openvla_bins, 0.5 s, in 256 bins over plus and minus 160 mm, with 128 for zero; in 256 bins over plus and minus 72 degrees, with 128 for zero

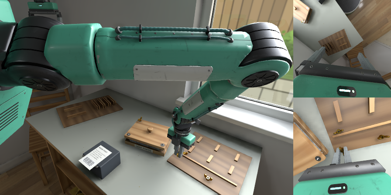R 145 255 747, -2 89 45, 70 33 -63, 12. L -472 -321 793, -2 90 44, -100 -1 -2, 110. Base. Camera 614, 1 -90 -45

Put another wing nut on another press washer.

116 108 129 130 44 86 0 128 128 128 128 128 128 255 128 128 128
